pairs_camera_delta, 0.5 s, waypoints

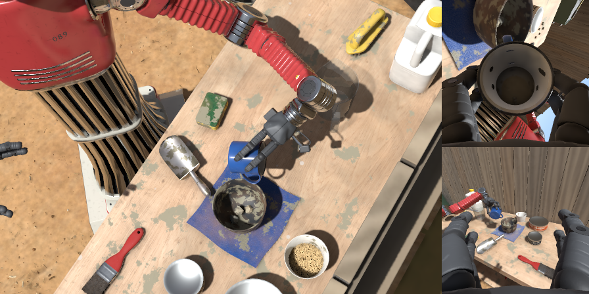R -464 71 1380, 99 9 -7, -11 93 -34, 126, tips 18 -74 147, 18 74 147, -18 74 147, -18 -74 147. L 70 26 1561, -66 64 38, -29 25 -92, 69, tips 18 43 146, 18 -42 147, -18 -43 147, -18 44 146. Camera 1645, -11 -34 -94

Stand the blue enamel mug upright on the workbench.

R: position x=+0 y=+0 z=+0 | L: position x=+23 y=-54 z=+42 rotation rx=-10.8 ry=+31.0 rz=+0.5 grip=-15 thumb thumb_x=+0 thumb_y=-16 thumb_z=-2 index index_x=+0 index_y=+27 index_z=-5 middle middle_x=+0 middle_y=+27 middle_z=-4 ring ring_x=+0 ring_y=-27 ring_z=-4
